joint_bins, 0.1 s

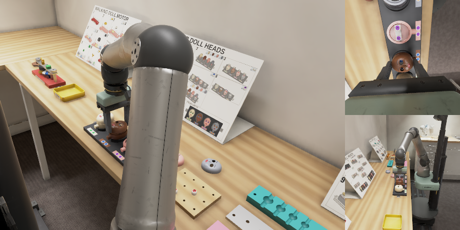R joints -32 26 37 95 -17 65 -16, 302 446 62, 0 0 -100, -100 1 0, 59. Torso joints 326. Base. Camera -97 -204 558, 60 61 -52, 73 -68 5

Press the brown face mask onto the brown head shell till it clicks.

128 129 128 129 128 127 128 113 128 128 128 128
